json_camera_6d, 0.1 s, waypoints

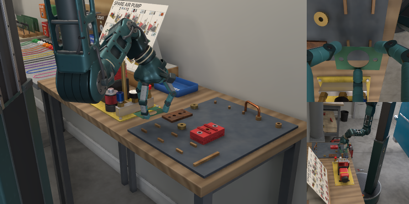R -4 21 1006, 3 92 38, -99 8 -11, 61, tips 0 -39 153, 34 20 153, -33 19 153. Base. Camera 468, -3 -93 -38
{"arm": {"position": [-0.004, 0.021, 1.006], "rotation": [0.130, 0.374, -0.918, -0.991, 0.078, -0.108], "gripper": 0.061, "thumb": [0.000, -0.039, 0.153], "index": [0.034, 0.020, 0.153], "middle": [-0.033, 0.019, 0.153]}, "base": [0.000, 0.000, 0.000]}

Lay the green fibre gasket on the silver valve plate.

{"arm": {"position": [-0.023, -0.062, 1.043], "rotation": [0.130, 0.372, -0.919, -0.991, 0.075, -0.110], "gripper": 0.058, "thumb": [0.000, -0.038, 0.152], "index": [0.033, 0.019, 0.152], "middle": [-0.030, 0.017, 0.153]}, "base": [0.000, 0.000, 0.000]}
